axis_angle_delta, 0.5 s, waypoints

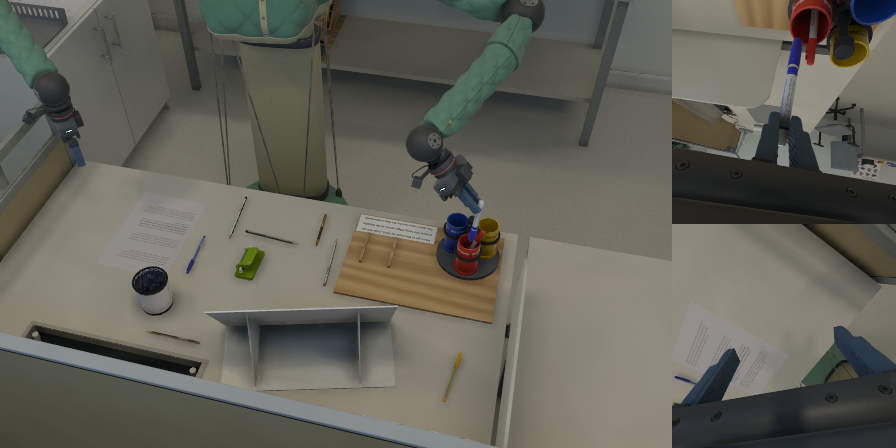R 563 -423 221, 0 0 -100, -78 -63 0, 110. L 667 689 264, 19 67 -72, -96 27 0, 12. Base. Camera 1947 601 1519, -67 -14 -72, -17 98 -3

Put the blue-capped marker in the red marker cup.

right position: 0.0 0.0 0.0; rotation: 0.92 0.37 -0.10 0.1
left position: -0.1 -0.3 -3.3; rotation: -0.72 -0.65 0.23 0.2; gripper: 1.0
